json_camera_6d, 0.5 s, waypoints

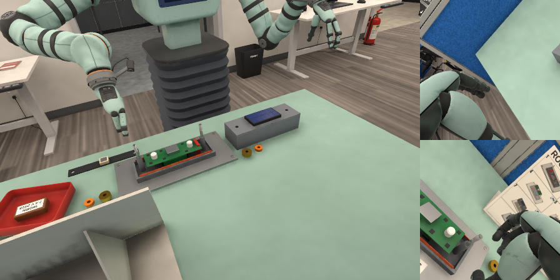R -212 -23 595, 9 80 60, 40 52 -76, 30, tips 13 9 93, 13 67 92, 5 37 63. L 356 -316 763, 9 79 60, -40 -53 75, 81, tips 13 10 103, 18 -89 104, 3 -90 105. Base. Camera 1293, -9 -79 -60
{"right": {"position": [-0.212, -0.023, 0.595], "rotation": [0.914, -0.306, 0.267, 0.396, 0.521, -0.756], "gripper": 0.030, "thumb": [0.013, 0.009, 0.093], "index": [0.013, 0.067, 0.092], "middle": [0.005, 0.037, 0.063]}, "left": {"position": [0.356, -0.316, 0.763], "rotation": [-0.912, 0.307, -0.273, -0.401, -0.525, 0.751], "gripper": 0.081, "thumb": [0.013, 0.010, 0.103], "index": [0.018, -0.089, 0.104], "middle": [0.003, -0.090, 0.105]}, "base": [0.000, 0.000, 0.000]}

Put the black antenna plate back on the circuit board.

{"right": {"position": [-0.309, 0.006, 0.648], "rotation": [0.913, -0.308, 0.267, 0.397, 0.525, -0.753], "gripper": 0.022, "thumb": [0.013, 0.014, 0.091], "index": [0.013, 0.064, 0.091], "middle": [0.005, 0.037, 0.062]}, "left": {"position": [0.355, -0.316, 0.763], "rotation": [-0.912, 0.308, -0.272, -0.402, -0.526, 0.750], "gripper": 0.081, "thumb": [0.013, 0.010, 0.103], "index": [0.018, -0.089, 0.104], "middle": [0.003, -0.090, 0.105]}, "base": [0.000, 0.000, 0.000]}
